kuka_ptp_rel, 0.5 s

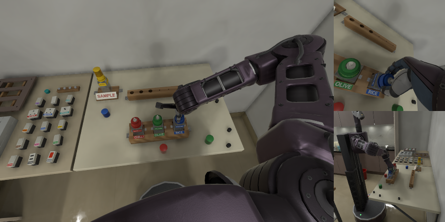R joints 89 51 -120 133 45 -80 122, 384 -168 138, -18 12 -98, 85 -48 -21, 30, tips 12 18 104, 20 59 105, 5 61 105, -9 36 47, -18 35 43. Torso joints 764. Base. Head -19 58. Camera 117 -26 651, 51 -17 -84, -32 -95 0

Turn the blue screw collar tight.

PTP_REL {A1 7.68, A2 -7.77, A3 -9.66, A4 -2.99, A5 9.33, A6 1.87, A7 21.34}
GRIP(15.0)
SET_torso({t1 2.8})
